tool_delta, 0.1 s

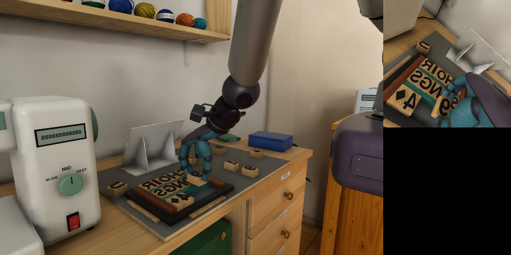R 9 230 553, 0 100 0, -71 0 70, 38, tips 15 20 124, 23 72 125, 6 73 125, -10 42 56, -22 42 51. Base. Camera 1062, 0 20 98, 100 1 0

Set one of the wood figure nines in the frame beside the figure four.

R529484503500500500486t501511498i500494499m500495499r500499501l501499501 B500500500
